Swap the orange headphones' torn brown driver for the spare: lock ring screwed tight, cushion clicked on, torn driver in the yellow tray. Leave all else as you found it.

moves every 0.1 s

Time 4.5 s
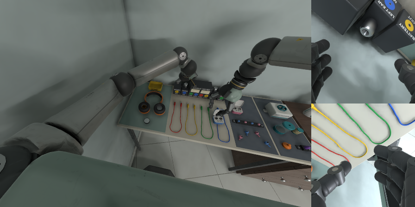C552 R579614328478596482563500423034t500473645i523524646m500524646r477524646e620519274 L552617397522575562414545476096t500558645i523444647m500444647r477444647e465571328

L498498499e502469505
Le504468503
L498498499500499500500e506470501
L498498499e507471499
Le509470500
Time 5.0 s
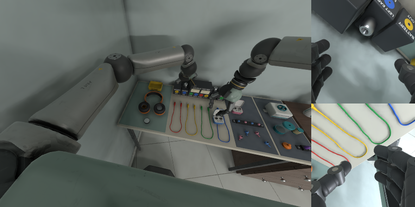C552 R579614328478596482563500423034t500473645i523524646m500524646r477524646e620519274 L552616397521575562414544476096t500558645i523444647m500444647r477444647e465554330

L499498499e509471497
L498498499e511471496
L498498500e512470493
Le513474492
L499498499e516475490
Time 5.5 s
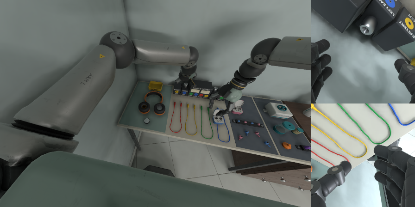C552 R579614328478596482563500423034t500473645i523524646m500524646r477524646e620519274 L552617397521575562414544476096t500558645i523444647m500444647r477444647e470538327

L499498499e517477489
L499497499e516479488
L498498499e511488492
Le505499498
hold
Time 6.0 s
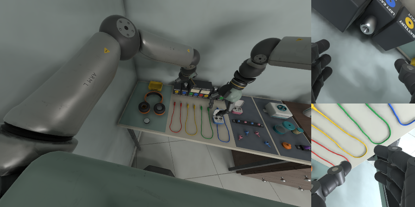C552 R579614328478596482563500422034t500473645i523524646m500524646r477524646e620519274 L552616397521576562414544476096t500558645i523444647m500444647r477444647e476528323

hold
hold
R497501502 L496499496500504504500e498504502
R495504505499500501500 L493500493499509508500e494505504
R493505508498500502500 L487502489497517515500e489506506
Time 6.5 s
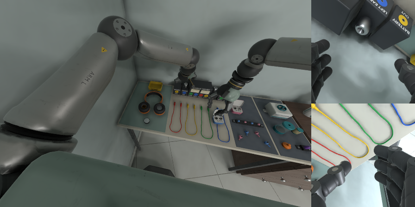C552 R578616330477595481563500422034t500473645i523524646m500524646r477524646e619519276 L550617395520578559408536484096t500558645i523444647m500444647r477444647e474528324

R492506511498500502500 L483504485496526521500e489503505
R489507515498500503500 L482504481495531523500
R486509518498500503500e485518524 L484503478495534523500
R485509520498500503500 L485502476495535522500
R484509521497500503500 L487503474494535521500e502491496
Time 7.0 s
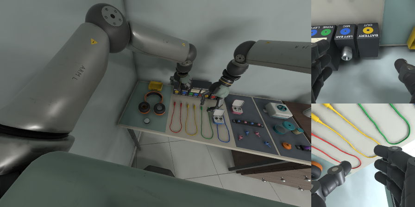C552 R573620339472593477563500423034t500473645i523524646m500524646r477524646e612526286 L543619385516589543407499536096t500558645i523444647m500444647r477444647e470523323

R483507522498500503500 L488504472493536519500e498497499
R482506523499500502500 L489504470492537517500e499499500
R482506523499500502500 L491503467491538516500e504496497
R481505522498500502500 L495503464491539514500e508495495
R483505522498500502500 L497504462491540512500e506498497
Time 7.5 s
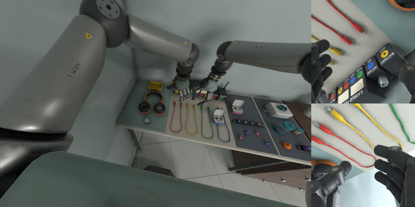C552 R564624351468591473563499423034t500473645i523524646m500524646r477524646e597531298 L538622368508597522456484588096t500558645i523444647m500444647r477444647e470519322

R484504520 L498504462491539511500e508500497
R485503516500500501500 L499504461490538509500e511496494
R489502512500500501500 L500504462490535506500e510498495
R492501509 L500502471492526504500e506504499
R493501507500501501500 L500501481495517502500e505504500
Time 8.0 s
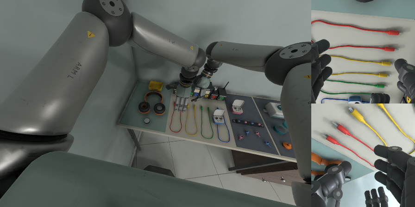C552 R557626360466590472563500423034t500473645i523524646m500524646r477524646e583536305 L537624349501600502521497598096t500558645i523444647m500444647r477444647e473518320

R495501503 L500500491498508501500e504503500
R498500500500500500500 L499500497
L499500499500500500500
hold
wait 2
R499499497
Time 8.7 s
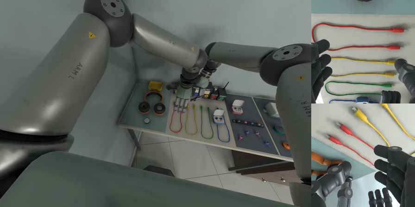C552 R556626362465589472563500422034t500473645i523524646m500524646r477524646e581537306 L538625346500600500528500596096t500558645i523444647m500444647r477444647e473518320

hold
hold
hold
B500499502
B501495509
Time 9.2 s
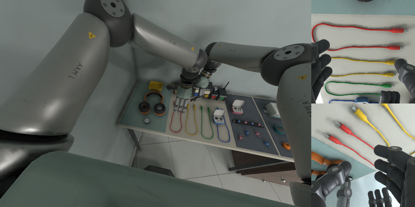C552 R556626362465589472563500422034t500473645i523524646m500524646r477524646e581537305 L538625346500600500528500596096t500558645i523444647m500444647r477444647e474518320

B502489520
R500500498 L500500500 B503484531
B505479540
B506474548
L499499499 B507469557
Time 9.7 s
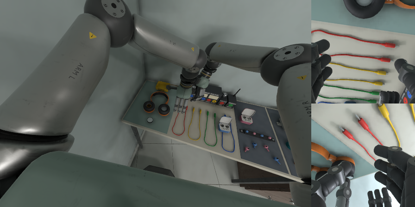C552 R556626362465589472563500422034t500473645i523524646m500524646r477524646e582537304 L538625347500600500528500596096t500558645i523444647m500444647r477444647e475518320

B508467564
B509464569
B509461574
B510460578
R500499498 B511459579
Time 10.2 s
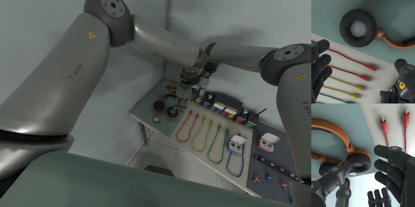C552 R556626362465589472563500422034t500473645i523524646m500524646r477524646e581537303 L537625347500600501528499596096t500558645i523444647m500444647r477444647e474518321

B511459578
B510459578
B510461576
B509463572
B508466566
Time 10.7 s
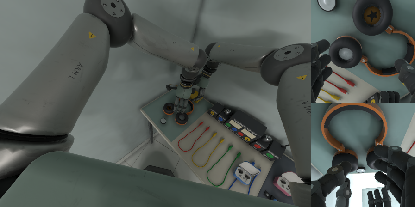C552 R556626361465589471563500422034t500473645i523524646m500524646r477524646e581537306 L537625347500600500528500596096t500558645i523444647m500444647r477444647e473518320

B507469560
B506473552
B505477543
B504482534
B503487524
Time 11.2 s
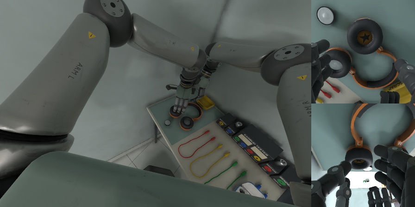C552 R556626361465589471563500422034t500473645i523524646m500524646r477524646e581537306 L537625347500600500528500596096t500558645i523444647m500444647r477444647e473518320

B501493514
hold
hold
hold
hold
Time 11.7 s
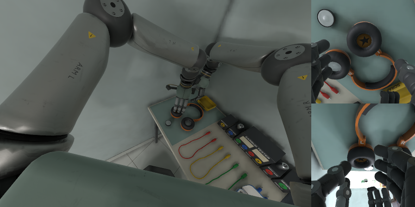C552 R556626361465589472563500422034t500473645i523524646m500524646r477524646e581537306 L538625347500600501528499596096t500558645i523444647m500444647r477444647e474518320

hold
R499504498 L500503499500505500500
R499508498 L500508499500511500500
R500513498 L500514500500516500500e506513503
R500516499 L500517500500519500500e504517505
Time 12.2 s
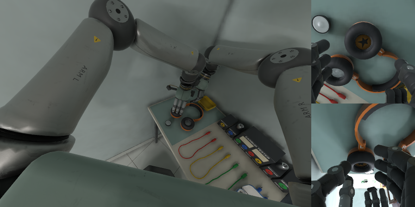C552 R556631362465589471563500422034t500473645i523524646m500524646r477524646e581539306 L538630347500600500545500589096t500558645i523444647m500444647r477444647e475520320

R500515499 L499515500500518500500e503516505
R500511499500501500500 L499510500500513500500e502513504
R500505498 L499504499500507500500e501509503
hold
L499499499
